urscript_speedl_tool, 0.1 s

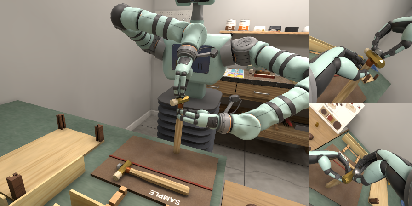R 91 169 550, -2 100 -3, -47 -4 -88, 14, tips 11 26 104, 20 53 105, 5 52 104. L 95 230 546, -76 0 65, 64 12 76, 10, tips 15 -29 104, 19 -53 105, 5 -51 105. Base. Camera 1260, 1 35 94, 100 -3 0

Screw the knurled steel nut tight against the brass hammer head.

speedl(in_tool([0.000, 0.000, 0.000, -0.04, -0.03, 1.70]), a=5) # right
rq_move(254) # right
set_thumb([0.000, 0.000, 0.000]) # right
set_index([0.000, 0.000, 0.000]) # right
set_middle([0.000, 0.000, 0.000]) # right
speedl(in_tool([0.000, 0.002, -0.004, 0.00, 0.00, 0.00]), a=5) # left
rq_move(255) # left
set_thumb([0.000, 0.000, 0.000]) # left
set_index([0.000, 0.000, 0.000]) # left
set_middle([0.000, 0.000, 0.000]) # left
set_base([0.000, 0.000, 0.00])
